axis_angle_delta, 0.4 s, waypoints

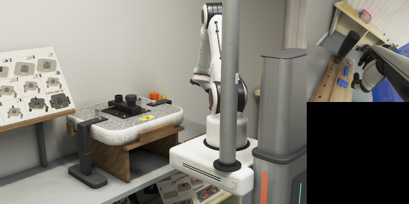R 435 -462 131, -2 -3 -100, -26 -96 3, 17, tips 24 39 155, 25 94 157, 9 62 105, -14 57 93, -30 55 85. Base. Camera -692 1026 748, 72 -64 -27, -67 -74 -3

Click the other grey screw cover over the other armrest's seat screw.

position: -0.8 -8.5 -6.3; rotation: -0.02 -0.03 1.00 27.7; gripper: 1.8; thumb: 0.0 -0.1 0.0; index: 0.0 0.0 0.0; middle: 0.0 0.0 0.0; ring: 0.0 0.0 0.0; little: 0.0 0.0 0.0
base: 0.0 0.0 0.0
